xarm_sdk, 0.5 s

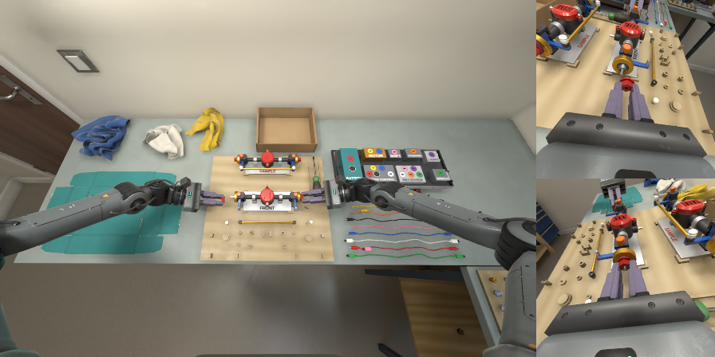R 455 -141 64, 0 93 -36, 100 0 0, 16. L 444 178 68, 3 -88 -47, -100 -4 1, 16. Base. Head 0 66. Camera 219 0 769, 41 0 -91, 0 -100 0
right.set_servo_cartesian([454.6, -140.5, 64.1, -179.9, -69.0, 89.7])
right.set_gripper_position(144)
left.set_servo_cartesian([443.7, 178.5, 68.0, 178.9, -61.7, -86.6])
left.set_gripper_position(144)
base.move(0.0, 0.0, 0.0)
head.move(-0.1, 66.0)

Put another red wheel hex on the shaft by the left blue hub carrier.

right.set_servo_cartesian([454.4, -137.2, 63.9, -179.9, -69.1, 89.9])
right.set_gripper_position(4)
left.set_servo_cartesian([456.3, 164.7, 63.4, 179.7, -70.0, -90.1])
left.set_gripper_position(3)
base.move(0.0, -0.1, 0.0)
